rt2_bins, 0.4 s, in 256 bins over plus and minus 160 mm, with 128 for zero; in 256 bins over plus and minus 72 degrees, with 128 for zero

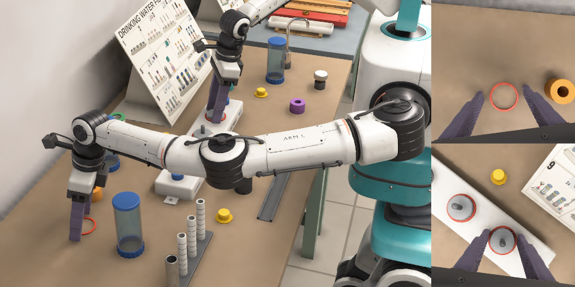R 530 -149 914, 18 10 -98, 51 -86 0, 57. L 679 329 875, 20 5 -98, 27 -96 0, 80. Base. Camera 51 1238 1807, 27 -78 -56, -95 -32 0

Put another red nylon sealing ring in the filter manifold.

0 128 128 128 128 128 128 115 128 128 128 128 128 128 148 128 128 128
